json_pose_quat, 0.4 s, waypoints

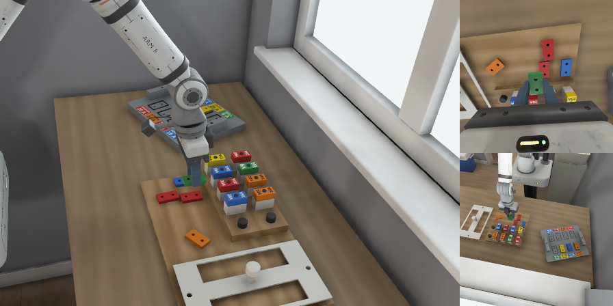R 567 6 94, 10 0 -100, 1 100 0, 27. Camera 309 -837 776, 31 76 -57, 94 -32 7
{"arm": {"position": [0.567, 0.006, 0.094], "rotation": [0.048, 0.007, 0.999, -0.002], "gripper": 0.027}}

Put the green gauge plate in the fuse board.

{"arm": {"position": [0.630, 0.142, 0.114], "rotation": [0.045, -0.073, 0.996, 0.002], "gripper": 0.024}}
